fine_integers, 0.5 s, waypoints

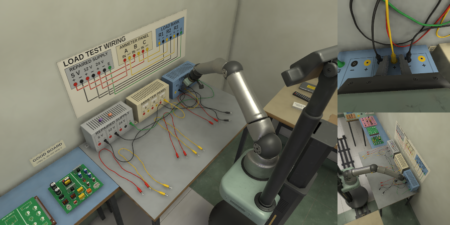R 740 -275 860, 50 0 -87, 0 100 0, 26. Base. Camera -112 799 1868, 51 -54 -67, -73 -68 -1
73968,-27460,86020,-17,26169,2,2633,0,0,0

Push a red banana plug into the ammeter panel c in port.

69773,-27028,89582,3027,26012,-826,2633,2,9,0
